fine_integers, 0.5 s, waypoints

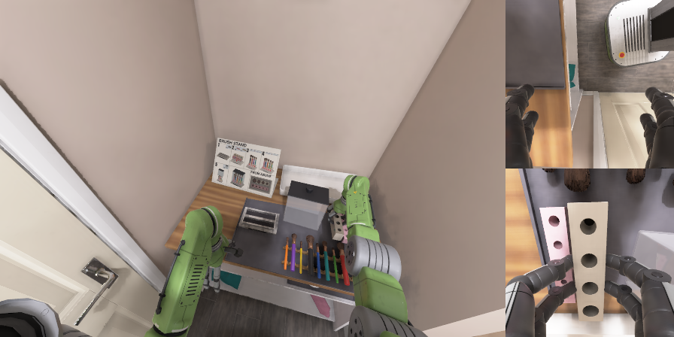R 635 -382 900, 8 -4 -100, 17 98 -3, 30, tips 18 -23 146, 18 23 146, -18 23 146, -18 -23 146. L 366 130 987, 3 -5 -100, -98 20 -4, 126, tips 18 74 147, 18 -74 147, -18 -74 147, -18 74 147. Base. Camera 120 4 1614, 78 5 -63, 6 -100 0
63521,-38187,89972,2644,30465,-545,3014,1843,-2288,14607,1842,2326,14618,-1842,2314,14615,-1842,-2306,14598,36594,12976,98682,19782,-24287,876,12610,1842,7400,14657,1842,-7408,14653,-1842,-7408,14653,-1842,7408,14653,0,0,0

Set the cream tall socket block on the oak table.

57122,-37270,98723,542,30637,-368,1514,1842,-594,13960,1842,-141,13663,-1842,-147,13662,-1842,93,13655,36527,13012,98696,19787,-24295,910,12610,1842,7400,14657,1842,-7408,14653,-1842,-7408,14653,-1842,7408,14653,7,5,0
